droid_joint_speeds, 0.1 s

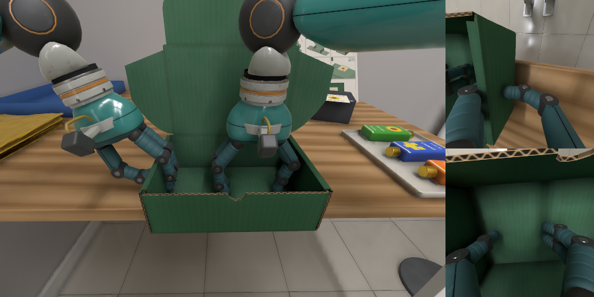R joints 77 35 -71 90 75 -85 -20, 457 -50 19, 0 2 -100, -1 100 2, 70, tips 0 -43 144, 12 43 146, -12 44 145. L joints 58 50 -52 101 79 -77 -33, 453 121 29, 2 -32 -95, -3 95 -32, 3, tips 0 -14 125, 12 -34 151, -12 -34 150. Torso joints 481. Base. Head 0 30. Camera 198 0 240, 87 0 -50, 0 -100 0

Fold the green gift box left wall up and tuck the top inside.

[0.00, 0.00, 0.00, 0.00, 0.00, 0.00, 0.00, 0.43, 0.000, 0.000, 0.000, 0.000, 0.000, 0.000, 0.000, 0.000, 0.000, -0.04, 0.02, 0.03, -0.01, 0.05, 0.05, -0.07, 1.00, 0.000, -0.010, -0.004, 0.000, 0.000, 0.000, 0.000, 0.000, 0.000, 0.000, 0.000, 0.000, 0.00, 0.00, 0.00]
